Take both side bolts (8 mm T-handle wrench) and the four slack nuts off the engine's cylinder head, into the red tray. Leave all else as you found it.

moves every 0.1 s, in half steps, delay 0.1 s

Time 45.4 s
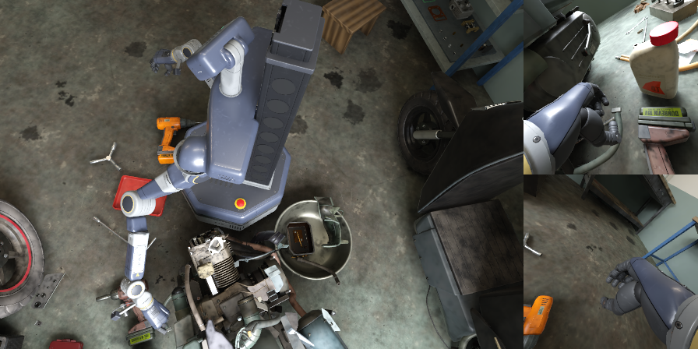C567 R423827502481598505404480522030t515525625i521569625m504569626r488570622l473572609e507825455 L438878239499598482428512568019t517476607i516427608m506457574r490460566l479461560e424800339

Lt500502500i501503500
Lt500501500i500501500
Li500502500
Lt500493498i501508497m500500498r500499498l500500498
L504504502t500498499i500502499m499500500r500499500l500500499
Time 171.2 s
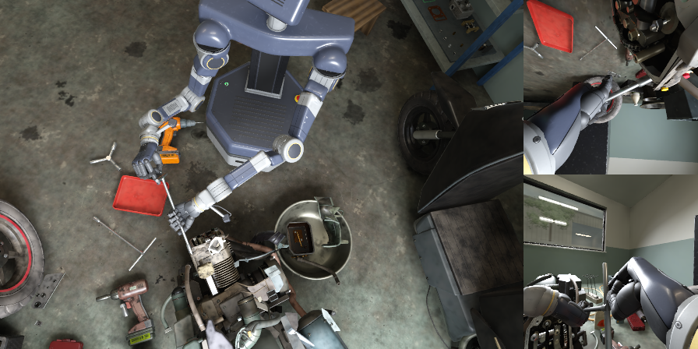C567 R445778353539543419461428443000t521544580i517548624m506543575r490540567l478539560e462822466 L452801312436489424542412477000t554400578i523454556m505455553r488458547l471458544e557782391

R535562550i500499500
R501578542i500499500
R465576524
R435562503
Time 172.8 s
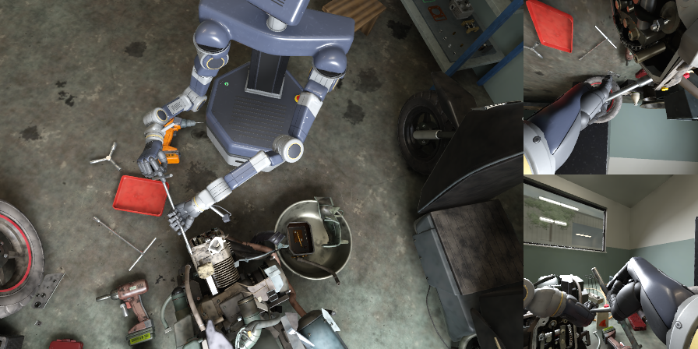C567 R448777354539543419461428443000t521544580i517546624m506543575r490540567l478539560e463822466 L452801312436489424542412478000t554400578i523454556m505455553r488458547l471458544e557782391

hold
Ri499504501
hold
R497494510i499504501
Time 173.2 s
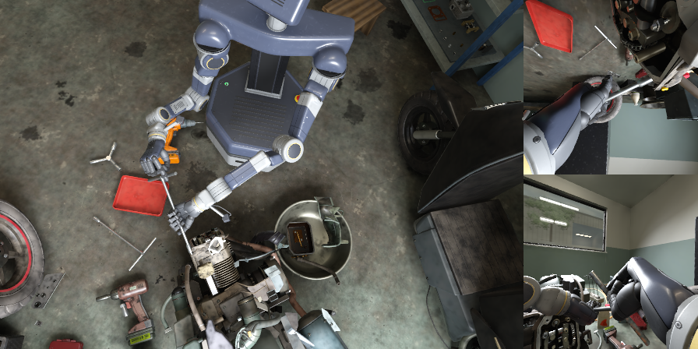C567 R449778355539543419461428443000t521544580i517547624m506543575r490540567l478539560e464823467 L452801312436489424542412478000t554400578i523454556m505455553r488458547l471458544e557782391

R489486525i499504501
R479478542i499505501
R468472555502500498500
R457480546509498495500i499503501
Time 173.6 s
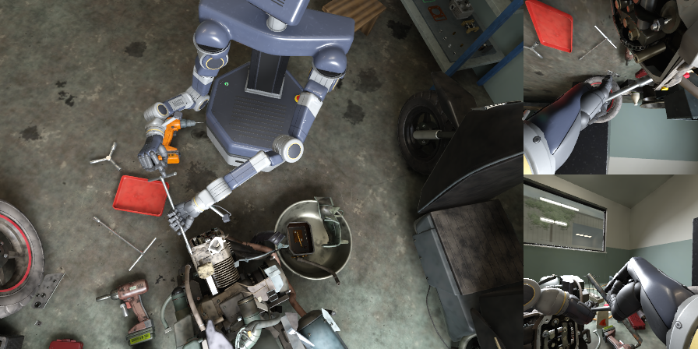C567 R446775360539543419461428443000t521544580i517548624m506543575r490540567l478539560e465823468 L452801312436488424542412478000t554400578i523453556m505455553r488458547l471458544e557782391

R450502517515496490500i500501501
R447524486522496484500i500499500e438476495
R443538468526494481500e431470490
R442544459528494481500e430466482
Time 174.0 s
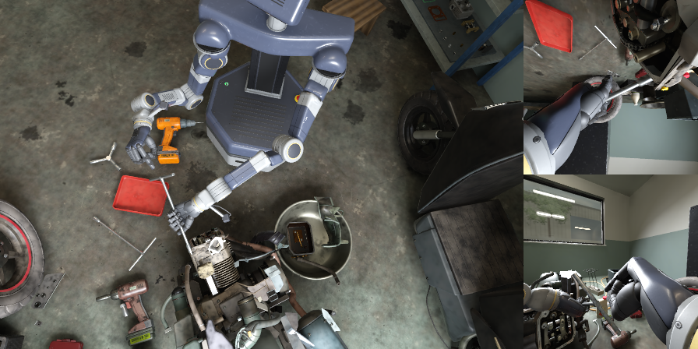C567 R436776364544549424457438435000t521544580i517549625m506543575r490540567l478539560e456820468 L452801312436489424542412478000t554400578i523453556m505455553r488458547l471458544e556781391

R443546455528494481500
R443546455528496481500
R443548455528496481500
R443548455528496481500
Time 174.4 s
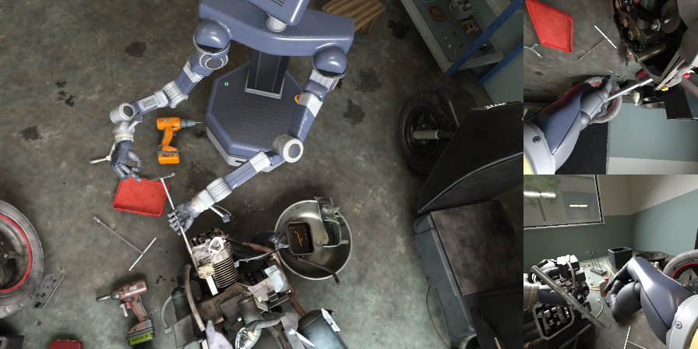C567 R423787355555556438452460422000t521544580i517548624m506543575r490540567l478539560e441812463 L452801312436489424542412478000t554400578i523453556m505455553r488458547l471458544e556781391

R441546455528496481500
R441548455528496481500
R441550455528496481500
R450542462524496485500
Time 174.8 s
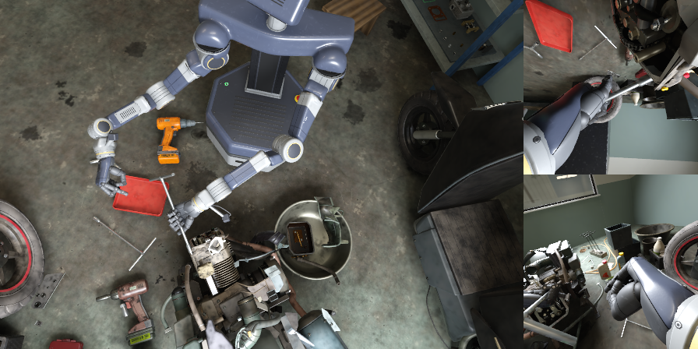C567 R411797345567558453452486414000t521544580i517548624m506543575r490540567l478539560e430800452 L452801312436489424542412478000t554400578i523453556m505455553r488458547l471458544e556781391

R465528474517498490500
R479516486511500495500
R492506495
hold
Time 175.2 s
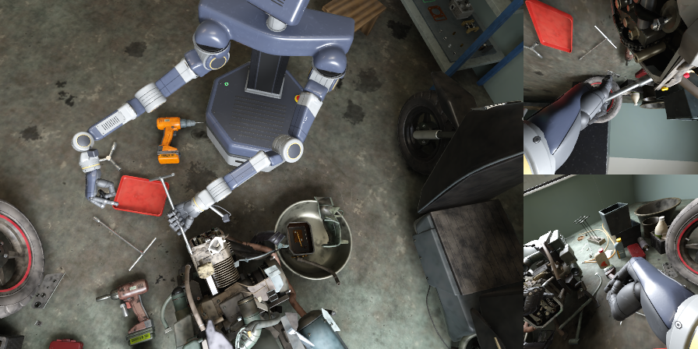C567 R403804339573557463454502411000t521544580i517548624m506543575r490540567l478539560e425788441 L452801312436489424542412478000t554400578i523453556m505455553r488458547l471458544e556781391

hold
hold
R502498502500500500500
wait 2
L499504506494500497500
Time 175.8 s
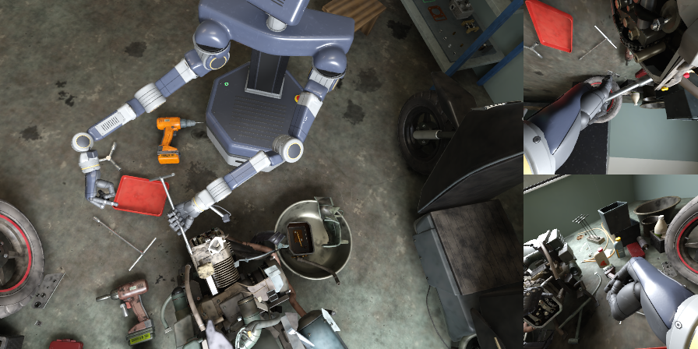C567 R403805339573558463453503412000t521544580i517548624m506543575r490540567l478539560e425788441 L452801312436489424542412478000t554400578i523453556m505455553r488458547l471458544e556781391

L499510510487500493500
L497512510485500492500
L497510510485500492500
L499506508490500495500
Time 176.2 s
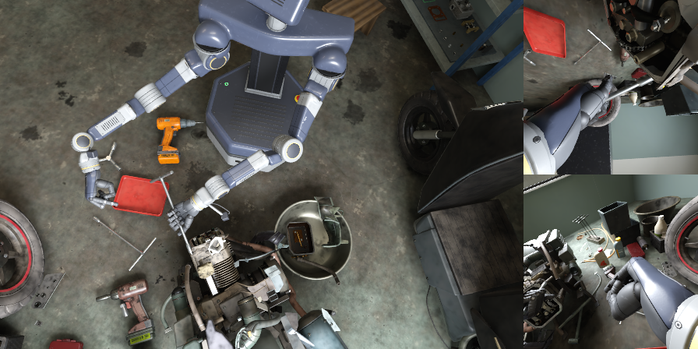C567 R403805339573558463453503412000t521544580i517548624m506543575r490540567l478539560e425788441 L451803314436484425538408487000t554400578i523453556m505455553r488458547l471458544e556783392

hold
L500494504
L499494506
L499494508
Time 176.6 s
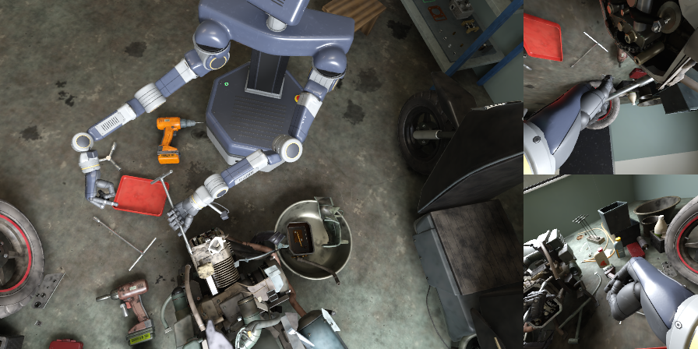C567 R403805339573558463453503412000t521544580i517548624m506543575r490540567l478539560e425788441 L451804314435483426536407490000t554400578i523453556m505455553r488458547l471458544e556783392

L499494510500500500500
L497492512
L494492513
L492490517
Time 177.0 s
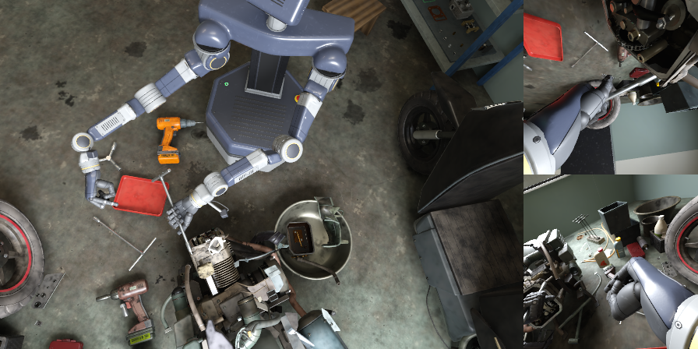C567 R403805339573558463453503412000t521544580i517548624m506543575r490540567l478539560e425788441 L450803316435482426536407491000t554400578i523453556m505455553r488458547l471458544e557784392

L494488521
L491484525
L489482527
L484478534
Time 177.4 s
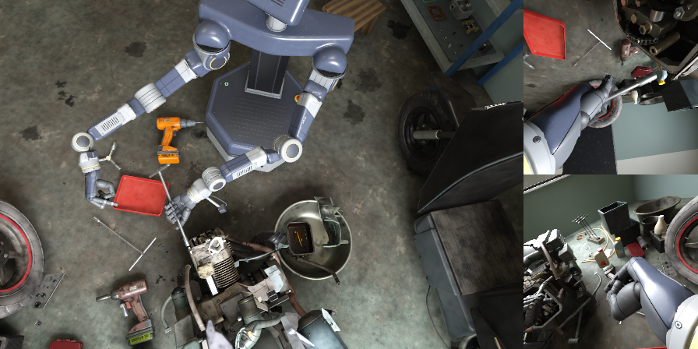C567 R403805339573558463453503412000t521544580i517548624m506543575r490540567l478539560e425788441 L448801320435482426536407491000t554400578i523453556m505455553r488458547l471458544e557785393

L484478538
L484478538
L484478538
L484478536
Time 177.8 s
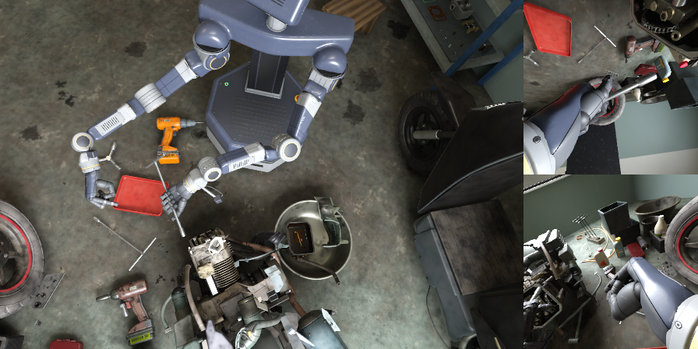C567 R403805339573558463453503412000t521544580i517548624m506543575r490540567l478539560e425788441 L444797328435482426536407491000t554400578i523453556m505455553r488458547l471458544e555786394

L486480535
L489484527
L492488517
L497492510
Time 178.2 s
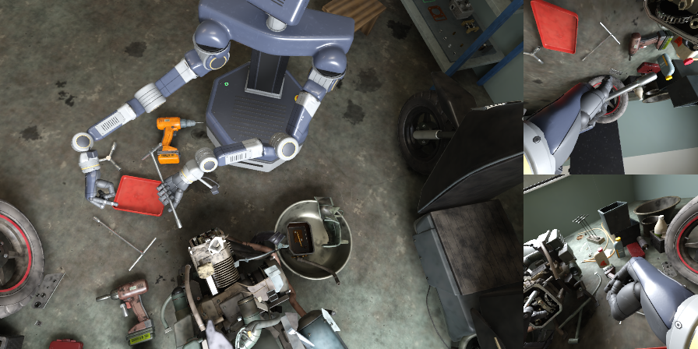C567 R403805339573558463453503412000t521544580i517548624m506543575r490540567l478539560e425788441 L441794335435482426536407491000t554400578i523453556m505455553r488458547l471458544e554787396

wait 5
L502498500
hold
hold
Rt500500502i500503501
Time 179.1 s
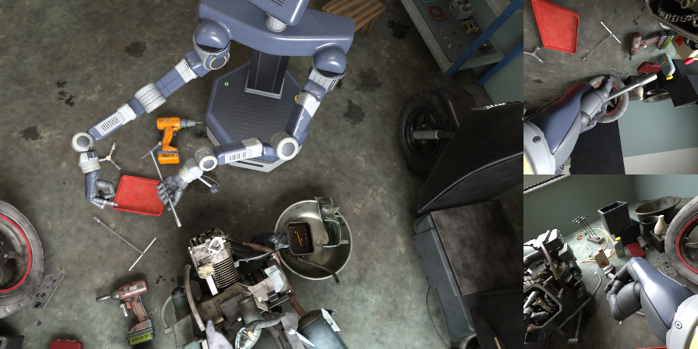C567 R403805339573558463453503412000t521544580i517548624m506543575r490540567l478539560e425788441 L441793335435482426536407491000t554400578i523453556m505455553r488458547l471458544e553787396

Rt499498518i498517504
Rt496481538i497538504 L500496500
Rt495458540i498548499
Rt496449522i500539495
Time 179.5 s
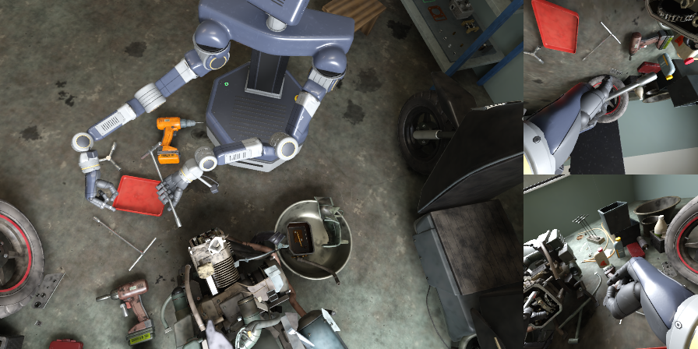C567 R403805339573558463453503412010t518535611i515575629m506543575r490540567l478539560e425788441 L441793335435482426536407491000t554400578i523453556m505455553r488458547l471458544e553787396

Rl501500500
Rt499482497
hold
hold
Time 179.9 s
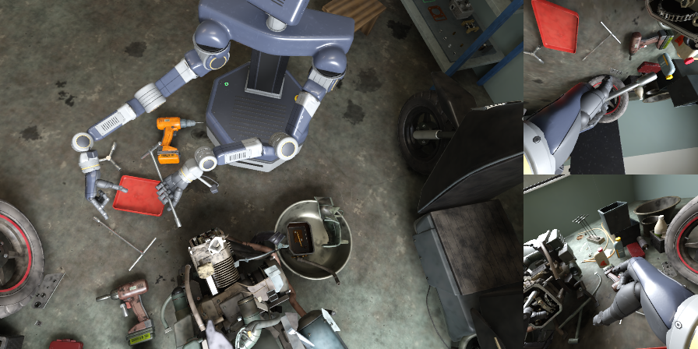C567 R403805339573558463453503412069t515490623i515603625m506543575r490540567l479539560e425788441 L441793335435482426536407491000t554400578i523453556m505455553r488458547l471458544e553787396

Rt500499500
hold
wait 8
L507500491504500502500
L512502479506500505500
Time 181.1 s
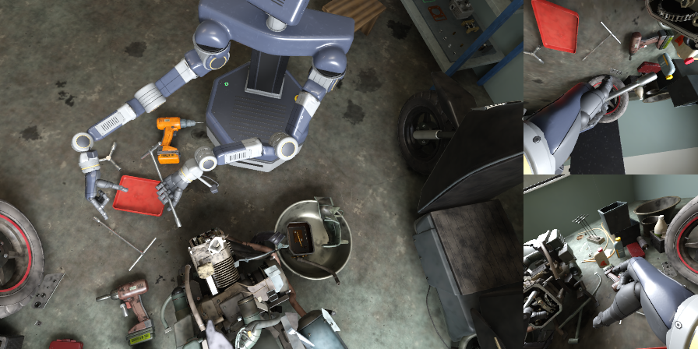C567 R403805339573558463453503412071t515488623i515604624m506543575r490540567l479539560e425788441 L441793335435482426536407491000t554400578i523453556m505455553r488458547l471458544e553787396

L520506464509498507500
L525508454511498511500
L530510449513498511500
L528508451511498511500
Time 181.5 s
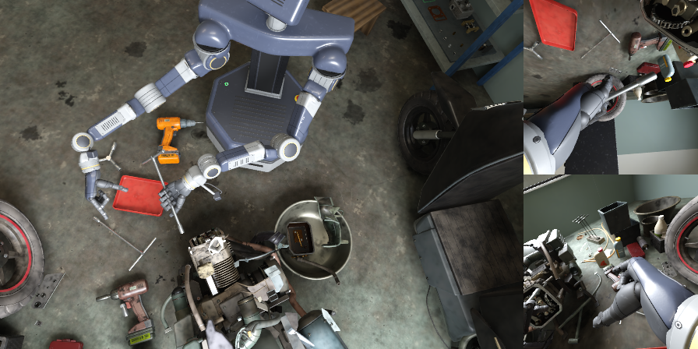C567 R403805339573558463453503412071t515488623i515604624m506543575r490540567l479539560e425788441 L445795328437483424541410487000t554400578i523453556m505455553r488458547l471458544e556786394

L520504462509498509500
L512502479506498505500
L507498493504500502500
hold
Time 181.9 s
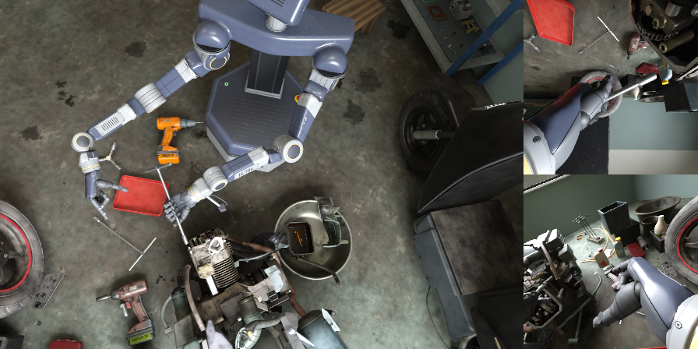C567 R403805339573558463453503412071t515488623i515604624m506543575r490540567l479539560e425788441 L449797319439483422547413483000t554400578i523453556m505455553r488458547l471458544e557786393

hold
hold
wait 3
L500496504
hold
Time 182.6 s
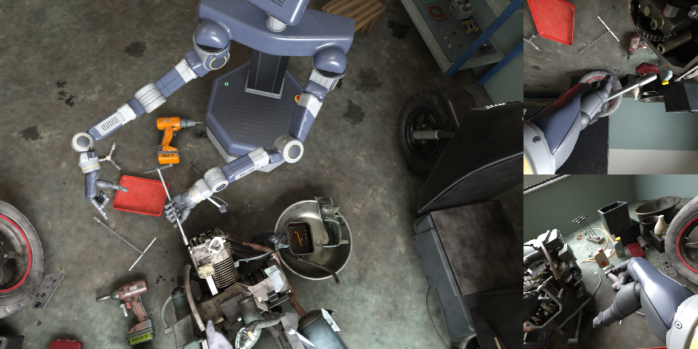C567 R403805339573558463453503412071t515488623i515604624m506543575r490540567l479539560e425788441 L449797319439483422547414482000t554400578i523453556m505455553r488458547l471458544e558785393

L502496502
hold
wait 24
L500500502505502490500
L498502502508504483500
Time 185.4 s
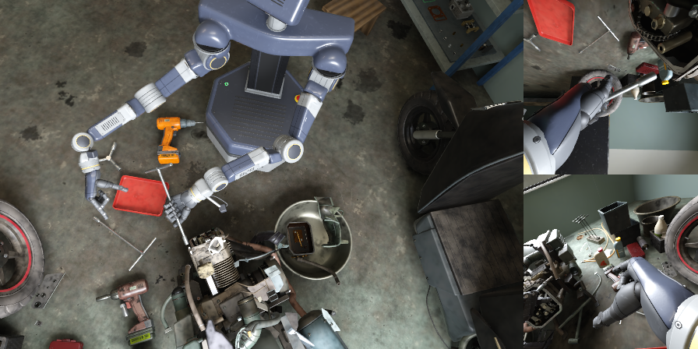C567 R403805339573558463453503412071t515488623i515604624m506543575r490540567l479539560e425788441 L449797319439484423546413482000t554400578i523453556m505455553r488458547l471458544e558785393

L498500502507504489500
L500498504504502496500
L502498502
hold
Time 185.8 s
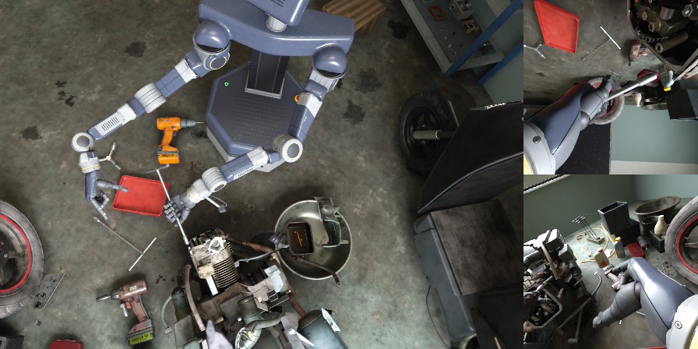C567 R403805339573558463453503412071t515488623i515604624m506543575r490540567l479539560e425788441 L449798319436491424539411478000t554400578i523453556m505455553r488458547l471458544e556782392

hold
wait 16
L507500493
L512504485
L512506479
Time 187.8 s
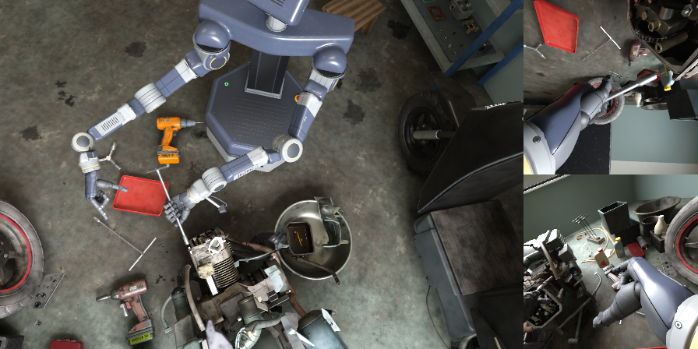C567 R403805339573558463453503412071t515488623i515604624m506543575r490540567l479539560e425788441 L449798318436491424539411478000t554400578i523453556m505455553r488458547l471458544e556782391

L510506481
L507504489
L505500494
L504498496
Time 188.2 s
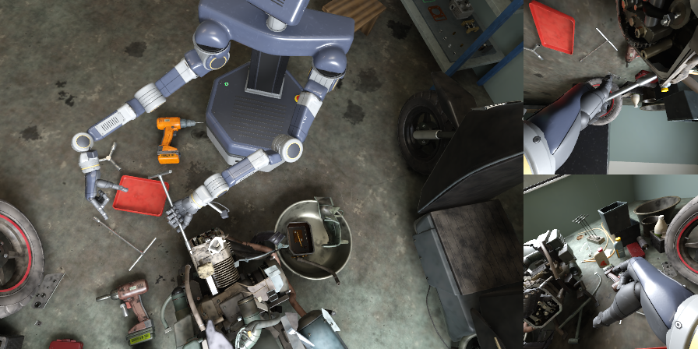C567 R403805339573558463453503412071t515488623i515604624m506543575r490540567l479539560e425788441 L451800314436491423539411478000t554400578i523453556m505455553r488458547l471458544e556781391

L504498496
L506500499
L506498501
L508498503
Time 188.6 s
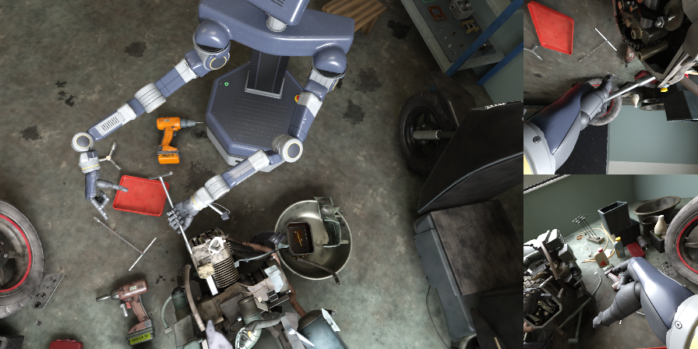C567 R403805339573558463453503412071t515488623i515604624m506543575r490540567l479539560e425788441 L452801313436491424539411478000t554400578i523453556m505455553r488458547l471458544e556781391

hold
L504498500
L500498498
L496498498
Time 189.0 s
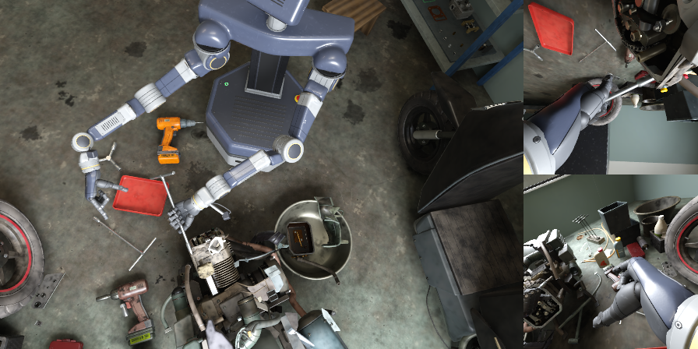C567 R403805339573558463453503412071t515488623i515604624m506543575r490540567l479539560e425788441 L452801313436491424539411478000t554400578i523453556m505455553r488458547l471458544e557782391

L496496498
L496496500
L496496500
L500498500
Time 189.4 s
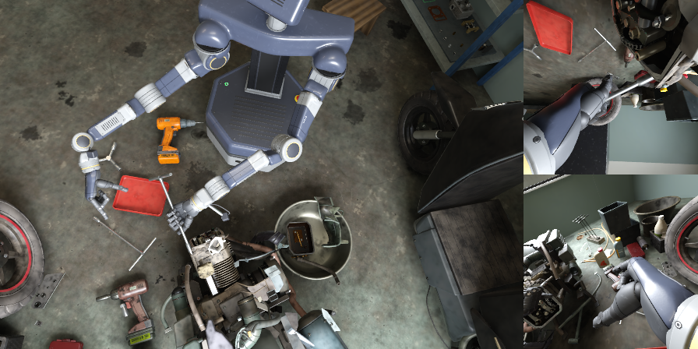C567 R403805339573558463453503412071t515488623i515604624m506543575r490540567l479539560e425788441 L451801312436491423539411478000t554400578i523453556m505455553r488458547l471458544e555781391

L504498500
L508498501
L508498501
L506500501
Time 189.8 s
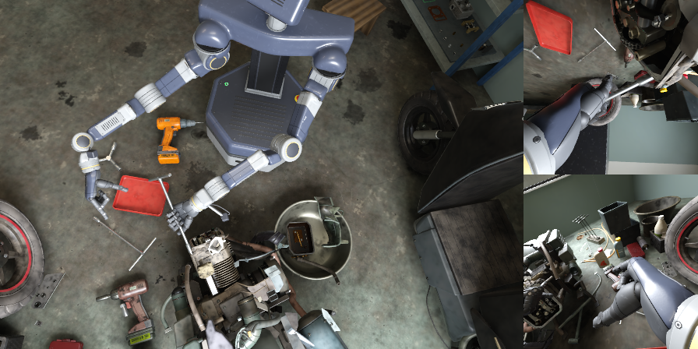C567 R403805339573558463453503412071t515488623i515604624m506543575r490540567l479539560e425788441 L452801312436491423539411478000t554400578i523453556m505455553r488458547l471458544e555781391

L504500498
L504498498
hold
hold
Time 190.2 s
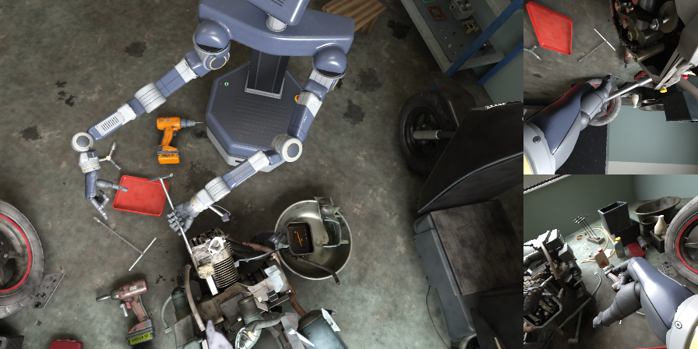C567 R403805340573558463453502412071t515488623i515604624m506543575r490540567l479539560e425788442 L452802312436491423539411478000t554400578i523453556m505455553r488458547l471458544e555781391

hold
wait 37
L502506504492502495500
L499512508485502492500
L499516510481502492500
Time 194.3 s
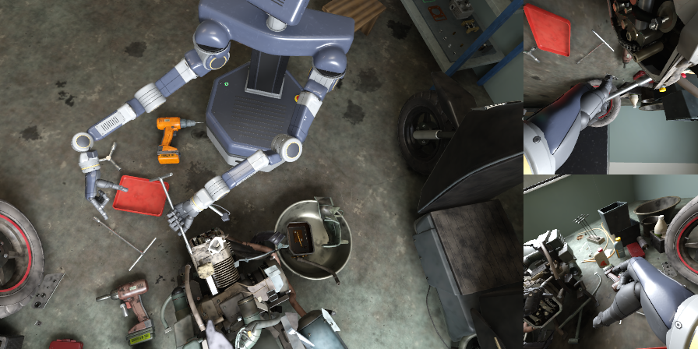C567 R403805339573558463453502412071t515488623i515604624m506543575r490540567l479539560e425788441 L452803313436489424537409481000t554400578i523453556m505455553r488458547l471458544e555781391

L501514508483500492500
L501508506490500495500
hold
L504496502
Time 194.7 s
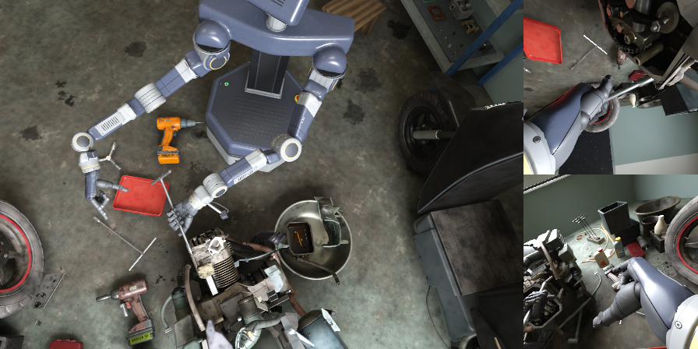C567 R403805339573558463453503412071t515488623i515604624m506543575r490540567l479539560e425788441 L451805314435484425533406491000t554400578i523453556m505455553r488458547l471458544e555783392

L502496504
L501496506500500500500
L499494508
L497492510500502500500
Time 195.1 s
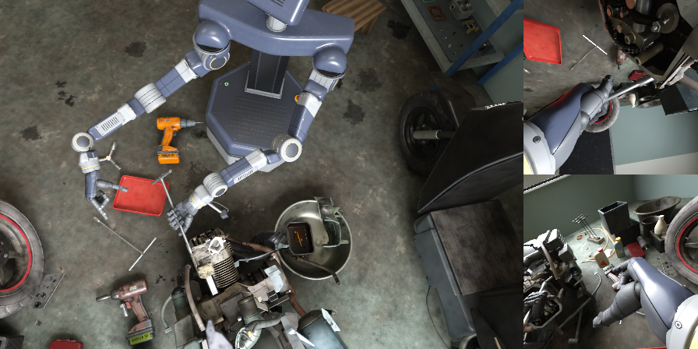C567 R403805339573558463453503412071t515488623i515604624m506543575r490540567l479539560e425788441 L451805315435484425533406492000t554400578i523453556m505455553r488458547l471458544e556784392

L496490514
L494488517
L492488519
L489486525
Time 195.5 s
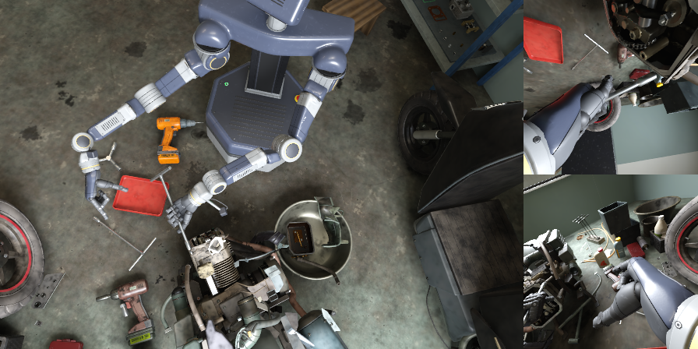C567 R403805339573558463453503412071t515488623i515604624m506543575r490540567l479539560e425788441 L450803317435484426533406492000t554400578i523453556m505455553r488458547l471458544e556784393

L489482531
L486480535
L484478538
L484476538
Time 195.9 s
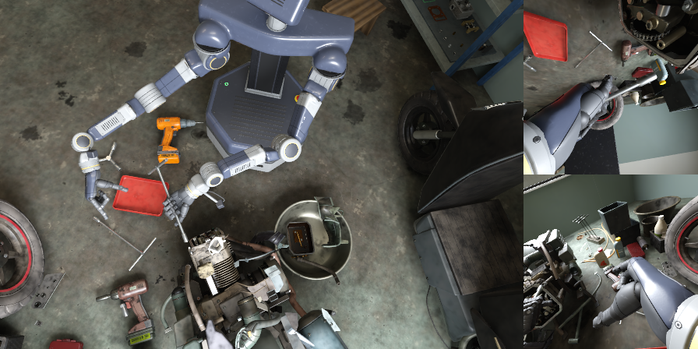C567 R403805339573558463453503412071t515488623i515604624m506543575r490540567l479539560e425788441 L447800324435484426533406492000t554400578i523453556m505455553r488458547l471458544e556785393

L484476538
L484478536
L484480534
L489484527
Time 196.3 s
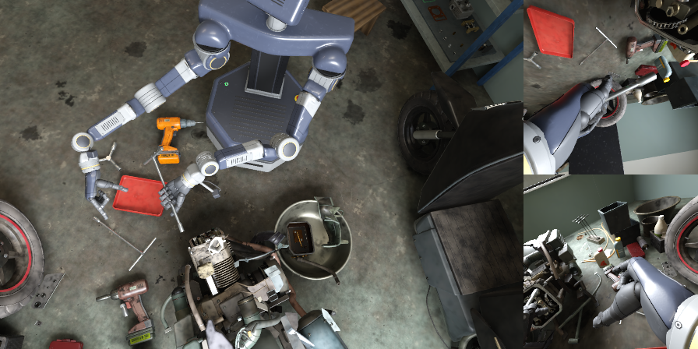C567 R403805339573558463453503412071t515488623i515604624m506543575r490540567l479539560e425788441 L443796332435484426533406492000t554400578i523453556m505455553r488458547l471458544e554786395

L492488519
hold
hold
hold
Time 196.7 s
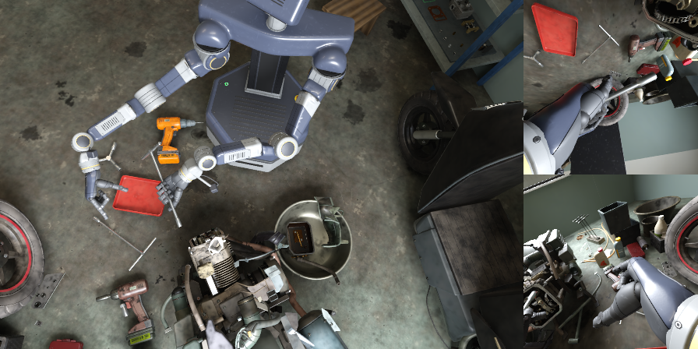C567 R403805339573558463453503412071t515488623i515604624m506543575r490540567l479539560e425788441 L441794335435484426533406492000t554400578i523453556m505455553r488458547l471458544e553786396

hold
hold
hold
hold
hold
hold
hold
hold
hold
hold
hold
L502496500
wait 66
L502498500
L507500491504498502500
L515502477505496507500
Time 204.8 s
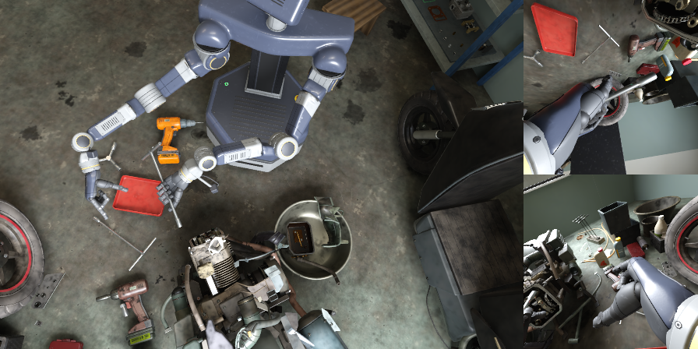C567 R403805339573558463453503412071t515488623i515604624m506543575r490540567l479539560e425788441 L441794335435484426533406492000t554400578i523453556m505455553r488458547l471458544e553786395

L522504464509496513500
L525506452512496515500
L530508447512494515500
L528506449510494517500
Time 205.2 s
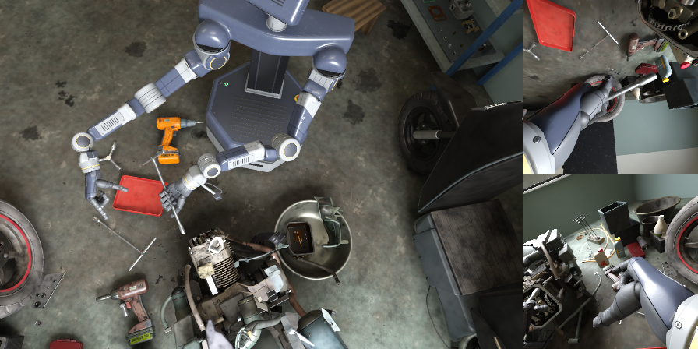C567 R403805339573558463453503412071t515488623i515604624m506543575r490540567l479539560e425788441 L445796327438483423540409488000t554400578i523453556m505455553r488458547l471458544e555787395

L522506462509496513500
L517502476507498509500
L507498491
L502496498
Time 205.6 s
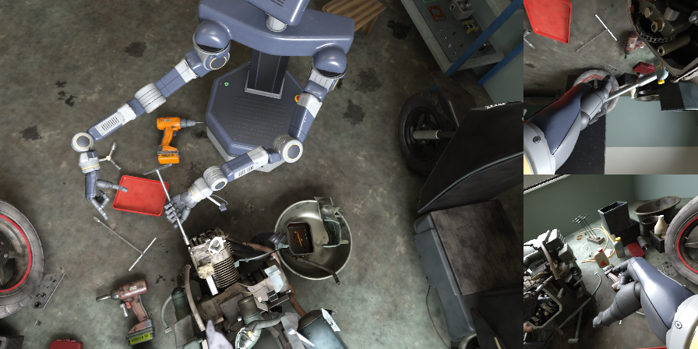C567 R403805339573558463453503412071t515488623i515604624m506543575r490540567l479539560e425788441 L450797318443481420549414485000t554400578i523453556m505455553r488458547l471458544e557787393

hold
hold
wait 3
L500498504
hold
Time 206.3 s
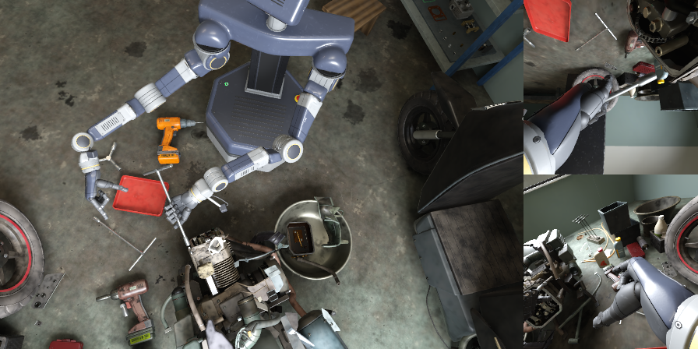C567 R403805339573558463453503412071t515488623i515604624m506543575r490540567l479539560e425788441 L450797318443481420550415485000t554400578i523453556m505455553r488458547l471458544e557786393

hold
hold
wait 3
L502496502
hold
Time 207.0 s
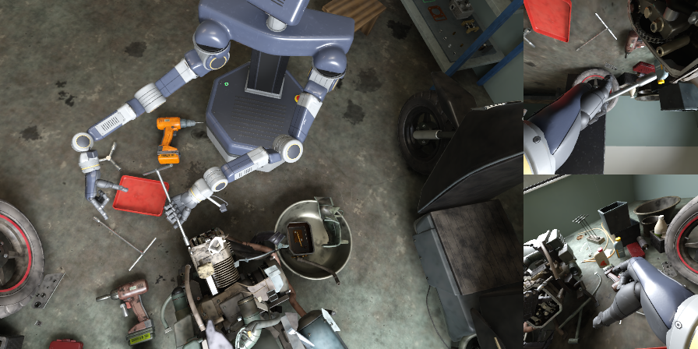C567 R403805339573558463453503412071t515488623i515604624m506543575r490540567l479539560e425788441 L450797318443481420550415485000t554400578i523453556m505455553r488458547l471458544e557787393

hold
hold
hold
hold
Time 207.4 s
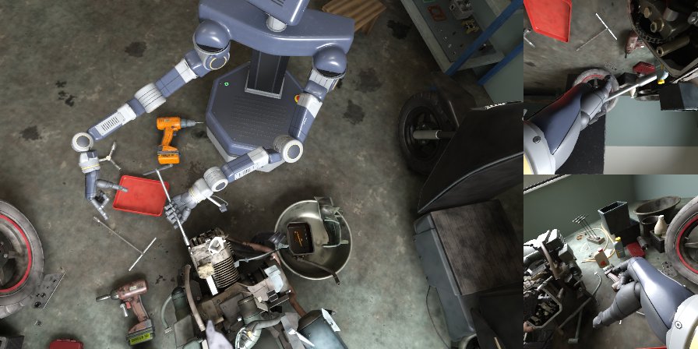C567 R403805339573558463453503412071t515488623i515604624m506543575r490540567l479539560e425788441 L450797318443481420550415485000t554400578i523453556m505455553r488458547l471458544e557787393

hold
hold
hold
hold
hold
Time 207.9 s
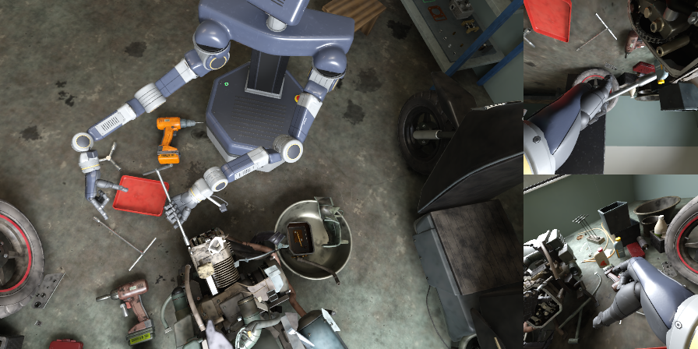C567 R403805339573558463453503412071t515488623i515604624m506543575r490540567l479539560e425788441 L450797318443481420550415485000t554400578i523453556m505455553r488458547l471458544e557787393

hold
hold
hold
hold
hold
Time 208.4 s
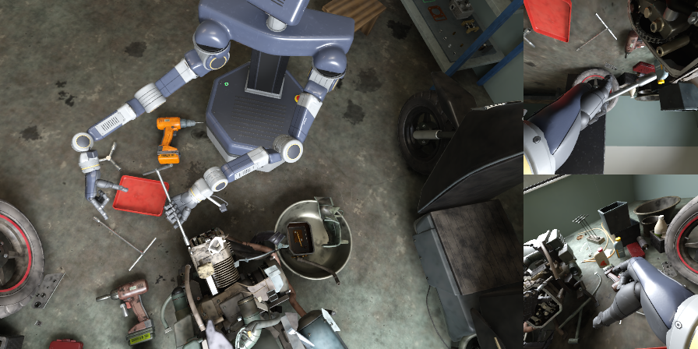C567 R403805339573558463453503412071t515488623i515604624m506543575r490540567l479539560e425788441 L450797318443481420550415485000t554400578i523453556m505455553r488458547l471458544e557787393

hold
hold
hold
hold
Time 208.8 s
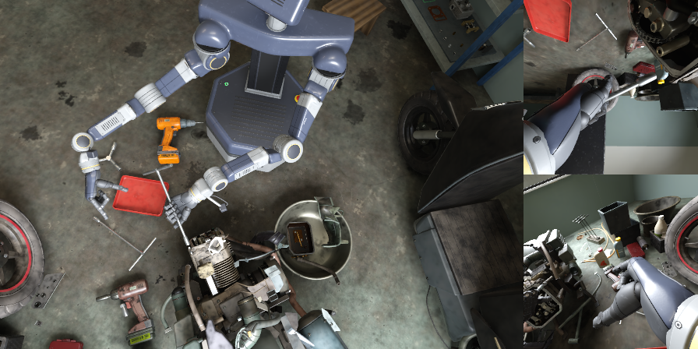C567 R403805339573558463453503412071t515488623i515604624m506543575r490540567l479539560e425788441 L450797318443481420550415485000t554400578i523453556m505455553r488458547l471458544e557787393

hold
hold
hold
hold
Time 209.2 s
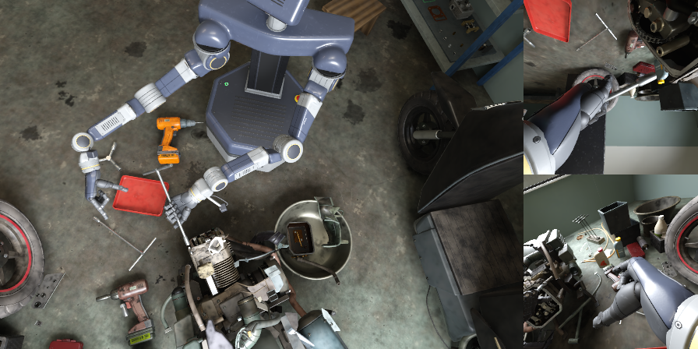C567 R403805339573558463453503412071t515488623i515604624m506543575r490540567l479539560e425788441 L450797318443481420550415485000t554400578i523453556m505455553r488458547l471458544e557787393

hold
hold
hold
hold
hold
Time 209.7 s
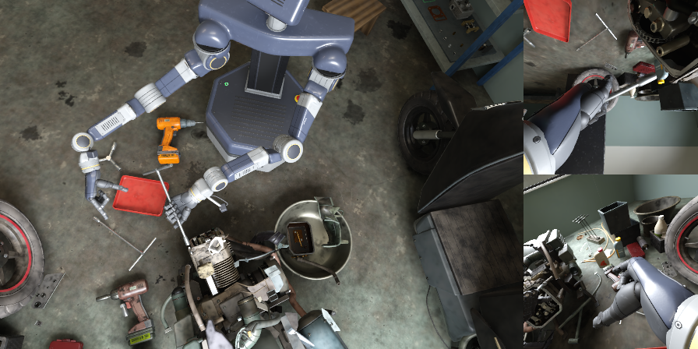C567 R403805339573558463453503412071t515488623i515604624m506543575r490540567l479539560e425788441 L450797318443481420550415485000t554400578i523453556m505455553r488458547l471458544e557787393

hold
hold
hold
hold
